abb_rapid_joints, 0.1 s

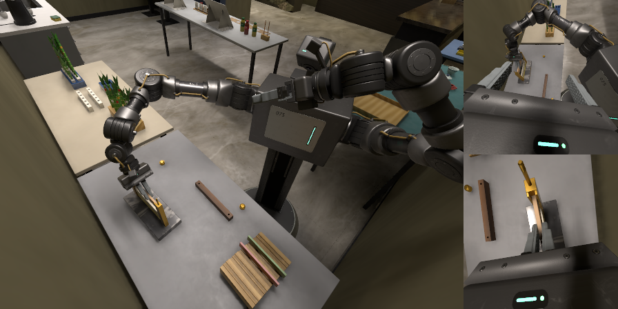R joints 111 61 -121 85 -55 33 -131, 560 -424 181, 15 49 -86, 95 -30 0, 7. L joints 125 19 -61 98 -56 37 -89, 362 -69 630, -10 -82 -57, -88 34 -33, 110. Torso joints 745. Base. Camera 857 29 944, -63 -25 -74, -42 91 6
T_ROB_R: MoveAbsJ [110.8,60.9,-120.7,85.2,-55.0,33.4,-130.6], vmax, fine, tool0;
T_ROB_R: g_MoveTo 7.0;
T_ROB_L: MoveAbsJ [125.4,19.5,-60.8,97.6,-56.2,37.4,-89.2], vmax, fine, tool0;
T_ROB_L: g_MoveTo 110.0;
Set_torso [744.8];
Set_base [0.0,0.0,0.0];

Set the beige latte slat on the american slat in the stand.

T_ROB_R: MoveAbsJ [106.0,61.1,-120.6,84.8,-51.1,31.6,-131.2], vmax, fine, tool0;
T_ROB_R: g_MoveTo 0.0;
T_ROB_L: MoveAbsJ [125.4,19.5,-60.8,97.7,-56.2,37.4,-89.2], vmax, fine, tool0;
